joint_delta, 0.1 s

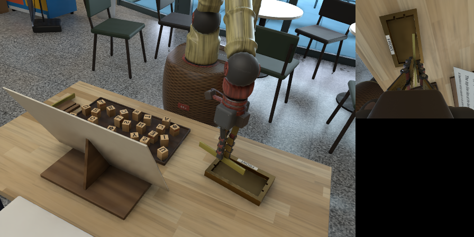R joints -27 25 30 72 0 54 -45, 619 299 94, -1 -1 -100, 95 -32 -1, 5. Torso joints 180. Base. Camera 1265 405 668, -75 -30 -59, -42 90 7

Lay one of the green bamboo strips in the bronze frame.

R469539487463502507476495 B500500500
